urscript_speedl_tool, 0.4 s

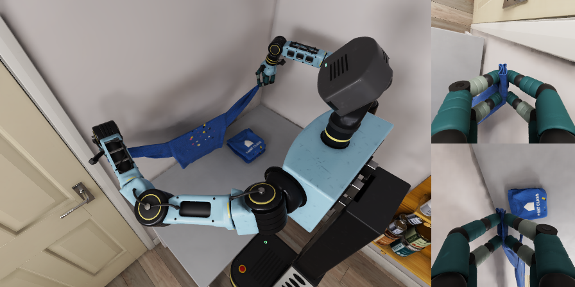R 236 736 1040, -15 98 15, 44 20 -88, 2, tips 18 -10 129, 19 7 129, -19 9 129, -19 -8 129. L -415 737 570, -29 91 30, -76 -41 49, 0, tips 18 9 129, 19 -7 129, -19 -7 129, -19 9 131. Base. Camera 1146, -1 76 65, 100 2 0

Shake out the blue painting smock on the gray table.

speedl(in_tool([0.007, 0.023, 0.096, 0.00, 0.00, 0.00]), a=5) # right
rq_move(255) # right
set_thumb([0.000, 0.000, 0.000]) # right
set_index([0.000, 0.000, 0.000]) # right
set_middle([0.000, 0.000, 0.000]) # right
set_ring([0.000, 0.000, 0.000]) # right
speedl(in_tool([0.013, -0.043, 0.088, 0.00, 0.00, 0.00]), a=5) # left
rq_move(255) # left
set_thumb([0.000, 0.000, 0.000]) # left
set_index([0.000, 0.000, 0.000]) # left
set_middle([0.000, 0.000, 0.000]) # left
set_ring([0.000, 0.000, 0.000]) # left
set_base([0.000, 0.000, 0.000])
